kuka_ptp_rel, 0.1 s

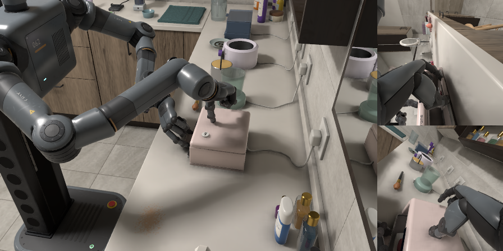R joints 55 40 -42 91 77 -56 -14, 662 -15 954, 11 20 -97, 46 86 23, 46, tips 16 4 123, 27 89 125, 6 44 75, -13 40 67. L joints 49 44 -78 110 -7 -35 16, 567 -57 867, 79 -2 -62, -7 99 -12, 27, tips 17 -16 123, 26 -75 125, 6 -45 63, -14 -43 56. Torso joints 607. Camera 733 -877 1524, -16 79 -59, 98 19 -1

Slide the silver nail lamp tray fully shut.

R: GRIP(49.3)
R: SET_thumb({thumb_x 0.6, thumb_y -1.1, thumb_z -0.1})
L: PTP_REL {A1 0.50, A2 -0.35, A3 0.10, A4 -1.20, A5 0.63, A6 0.78, A7 -0.23}
L: GRIP(12.4)
